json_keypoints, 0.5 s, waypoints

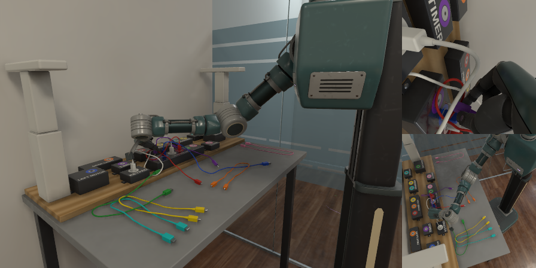R 631 -174 108, -25 -75 -61, 94 -34 2, 1, tips 16 35 125, 16 58 126, 7 45 63, -10 43 56, -22 42 51. Base. Camera 142 697 402, 30 -92 -23, -95 -31 -1
{"arm": {"points": [661.4, -83.9, 181.2, 621.1, -170.4, 107.8, 641.2, -177.5, 108.2], "thumb": [15.6, 35.0, 124.8], "index": [15.7, 58.0, 126.1], "middle": [6.5, 44.5, 63.3], "ring": [-10.0, 43.1, 55.8], "little": [-22.0, 42.2, 50.8]}, "base": [0.0, 0.0, 0.000]}

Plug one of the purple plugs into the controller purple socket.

{"arm": {"points": [662.6, -87.5, 169.4, 622.4, -174.5, 96.5, 641.3, -181.1, 96.8], "thumb": [15.6, 46.0, 121.8], "index": [17.6, 46.7, 122.3], "ring": [-10.4, 43.1, 55.8], "little": [-21.4, 41.7, 51.3]}, "base": [0.1, -0.2, 0.000]}
